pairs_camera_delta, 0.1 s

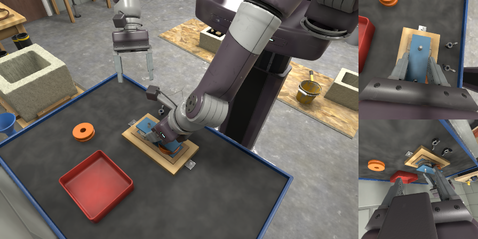R -123 -120 633, 9 98 17, 99 -11 11, 75. L -58 31 604, -49 24 84, 63 -58 53, 44. Base. Camera 532, 2 -66 -75

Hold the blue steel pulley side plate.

R: position x=+0 y=+0 z=+0 | L: position x=+0 y=+0 z=+0 rotation rx=+0.1 ry=+0.1 rz=+0.0 grip=-10 | base forward=+0 left=+0 turn_left=+0.0
